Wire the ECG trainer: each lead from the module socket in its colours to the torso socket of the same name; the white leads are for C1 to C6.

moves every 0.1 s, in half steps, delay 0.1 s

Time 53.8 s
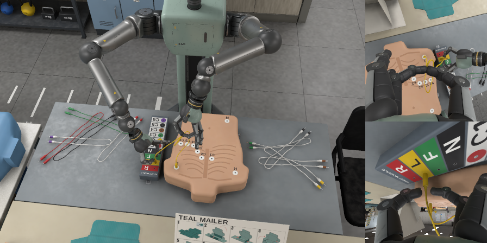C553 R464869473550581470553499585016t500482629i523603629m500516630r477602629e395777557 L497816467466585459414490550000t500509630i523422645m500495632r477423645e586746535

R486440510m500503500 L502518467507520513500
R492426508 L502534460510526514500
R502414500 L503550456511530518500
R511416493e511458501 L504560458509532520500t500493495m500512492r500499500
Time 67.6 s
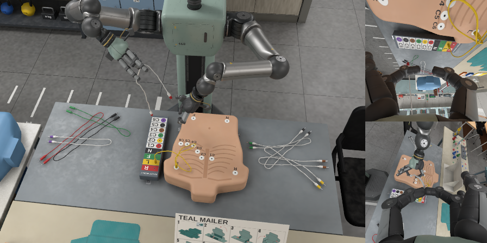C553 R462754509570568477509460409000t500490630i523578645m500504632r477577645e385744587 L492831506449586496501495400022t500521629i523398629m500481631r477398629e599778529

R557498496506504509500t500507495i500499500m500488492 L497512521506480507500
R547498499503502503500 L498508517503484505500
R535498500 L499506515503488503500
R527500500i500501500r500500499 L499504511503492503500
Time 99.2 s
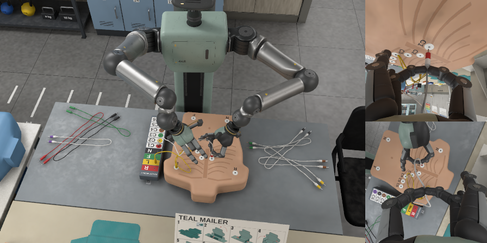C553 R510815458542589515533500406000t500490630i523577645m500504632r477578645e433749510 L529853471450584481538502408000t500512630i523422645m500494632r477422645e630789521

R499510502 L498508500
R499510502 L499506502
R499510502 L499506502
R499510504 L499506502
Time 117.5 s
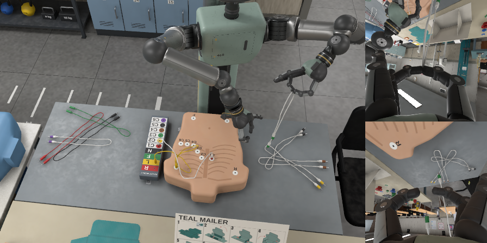C553 R573829476546586478540502592022t500479629i523603629m500519631r477602629e472743518 L600757473433557452563509423000t500501629i523412641m500487630r477422645e682759559

R526514498500490492500 L469498466497510497500t500495497m500509496
R518510500499494494500 L476498477t500495496
R511506501499496496500 L482498486
R505502503 L490498494
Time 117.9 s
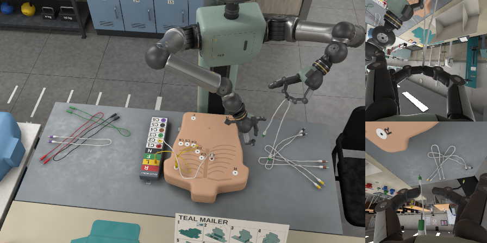C553 R578832475551584481534500594022t500479629i523603629m500519631r477602629e474746515 L594757466432557454560507420000t500501629i523412641m500487630r477423646e677756553

hold
Lr500500499
R498498500
hold
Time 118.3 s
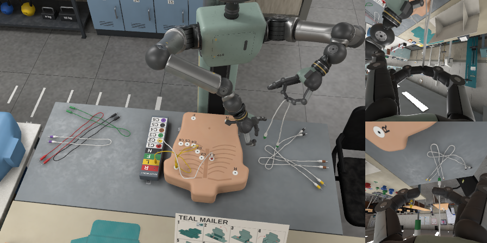C553 R578832475551584481534500594022t500479629i523603629m500519631r477602629e474747515 L594757466432557454560507420000t500501629i523412641m500487630r477424645e677756553

Lr500499500
hold
R500496500 L499498504
hold
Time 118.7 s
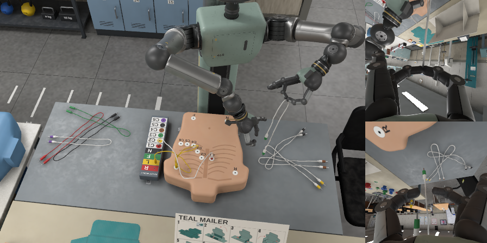C553 R579832475551584481534500594022t500479629i523603629m500519631r477602629e474747515 L594757466432557454560507420000t500501629i523412641m500487630r477422645e677756553

hold
hold
hold
B499500493
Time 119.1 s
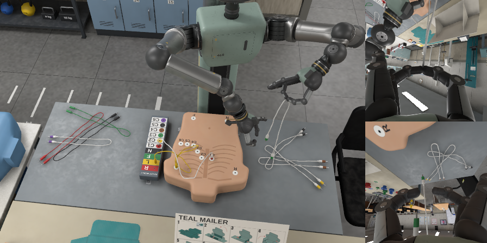C553 R579832474551584481534500594022t500479629i523603629m500519631r477602629e474746515 L594757466432557454560507420000t500501629i523412641m500487630r477422645e677756553

B498500482
B497500469
B497499457
B496499447
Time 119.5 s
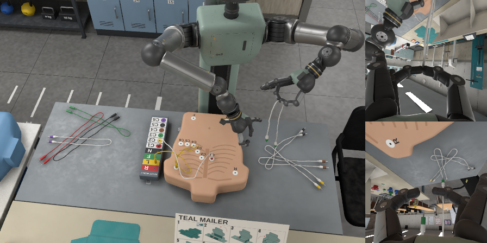C553 R563832474549584476544500590022t500479629i523603629m500519631r477602629e466746523 L578757464427557462551507414000t500501629i523412641m500487630r477422645e671756544

B495499438
B494499432
R499498504 B493499427
B493499425
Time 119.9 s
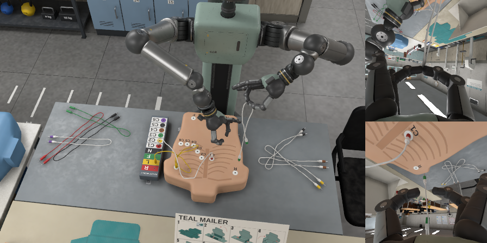C553 R532832477543584466562500578022t500479629i523603629m500519631r477602629e448746545 L544757465421557478532507405000t500501629i523412641m500487630r477423645e653756524

B494500426
B494500428
B494499433
B495499441
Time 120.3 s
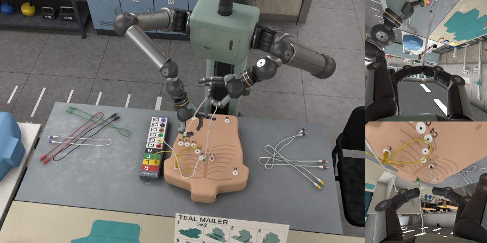C553 R503832487535584458577500563022t500479629i523603629m500519631r477602629e435747573 L512757472418557495511507401000t500501629i523412641m500487630r477423645e630756506

B496499450
B496499459
B497500472
B499500484
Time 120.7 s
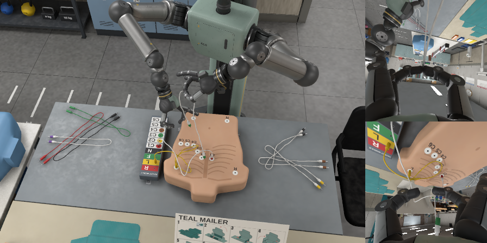C553 R490832495530584454583500555022t500479629i523603629m500519631r477602629e430747589 L497757479418557504500507400000t500501629i523412641m500487630r477423645e616756499

hold
hold
hold
hold
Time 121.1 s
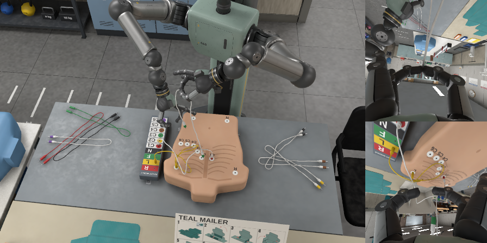C553 R489832495529584454584500554022t500479629i523603629m500519631r477602629e430747591 L496757479418557505499507400000t500501629i523412641m500487630r477423645e614756498

hold
hold
hold
hold
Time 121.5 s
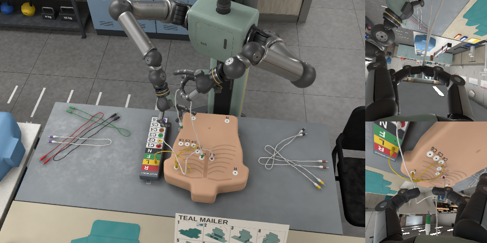C553 R489832495529584454584500554022t500479629i523603629m500519631r477602629e430746591 L496757479418557505499507400000t500501629i523412641m500487630r477423645e614756498

hold
hold
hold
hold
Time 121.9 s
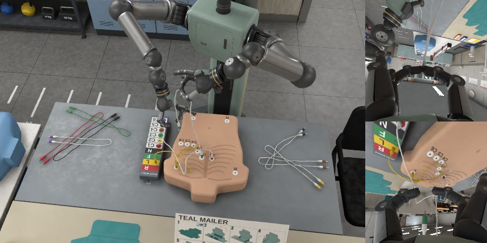C553 R489832495529584454584500554022t500479629i523603629m500519631r477602629e430746591 L496757479418557505499507400000t500501629i523412641m500487630r477423645e614756498

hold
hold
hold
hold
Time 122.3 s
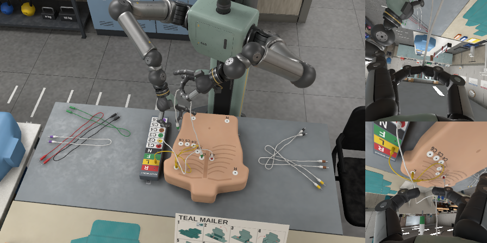C553 R489832495529584454584500554022t500479629i523603629m500519631r477602629e430746591 L496757479418557505499507400000t500501629i523412641m500487630r477423645e614756498

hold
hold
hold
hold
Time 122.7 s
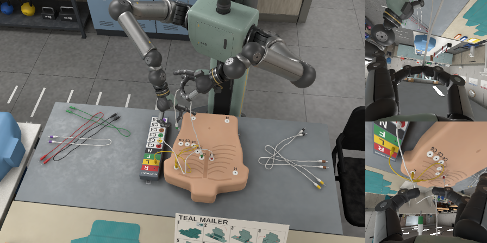C553 R489832495529584454584500554022t500479629i523603629m500519631r477602629e430746591 L496757479418557505499507400000t500501629i523412641m500487630r477423645e614756498

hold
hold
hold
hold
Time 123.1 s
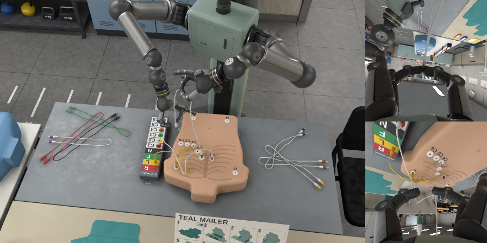C553 R489832495529584454584500554022t500479629i523603629m500519631r477602629e430746591 L496757479418557505499507400000t500501629i523412641m500487630r477423645e614756498

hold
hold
R498482509
R495468512
R493464512
